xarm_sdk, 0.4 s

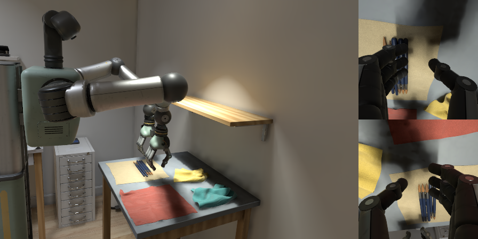R 476 -43 84, -3 4 -100, -100 0 3, 34, tips 0 -27 145, 23 24 147, 0 25 147, -23 25 146. L 501 184 67, -2 -3 -100, 100 2 -2, 33, tips 0 26 145, 23 -24 147, 0 -24 146, -23 -24 147. Base. Camera 72 -1086 560, 42 88 -22, 91 -42 7
right.set_servo_cartesian([476.2, -43.2, 84.3, 178.1, 2.5, -90.1])
right.set_gripper_position(227)
right.move_thumb(0.0, -26.6, 144.7)
right.move_index(23.0, 24.4, 146.6)
right.move_middle(0.0, 24.7, 146.7)
right.move_ring(-23.0, 24.6, 146.4)
left.set_servo_cartesian([500.9, 183.6, 67.5, -178.7, 1.7, 91.1])
left.set_gripper_position(220)
left.move_thumb(0.0, 26.1, 144.8)
left.move_index(23.0, -24.4, 146.6)
left.move_middle(0.0, -24.3, 146.5)
left.move_ring(-23.0, -24.3, 146.8)
base.move(0.0, 0.0, 0.0)

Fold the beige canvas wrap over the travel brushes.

right.set_servo_cartesian([493.7, 2.2, 73.1, 178.1, 2.0, -90.1])
right.set_gripper_position(225)
right.move_thumb(0.0, -27.4, 144.4)
right.move_index(23.0, 24.7, 146.2)
right.move_middle(0.0, 24.5, 146.1)
right.move_ring(-23.0, 24.7, 146.3)
left.set_servo_cartesian([506.2, 181.7, 60.8, -178.8, 1.6, 91.1])
left.set_gripper_position(224)
left.move_thumb(0.0, 25.9, 144.9)
left.move_index(23.0, -24.7, 146.6)
left.move_middle(0.0, -24.5, 146.5)
left.move_ring(-23.0, -24.5, 146.8)
base.move(0.1, 0.0, 0.0)
